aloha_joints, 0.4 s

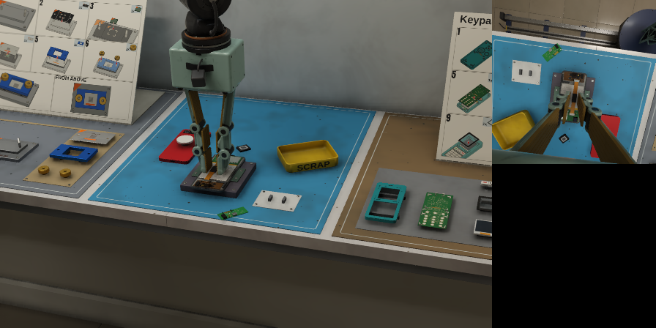R joints -39 45 109 0 27 129, 602 470 45, 0 0 -100, -100 0 0, 20. Torso joints 144. Camera 1147 -842 796, -30 83 -47, 95 32 -4
[-0.688, 0.777, 1.895, -0.001, 0.470, 2.255, 0.11, 0.144]

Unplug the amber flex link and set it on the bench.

[-0.688, 0.781, 1.895, 0.000, 0.466, 2.254, 0.00, 0.144]
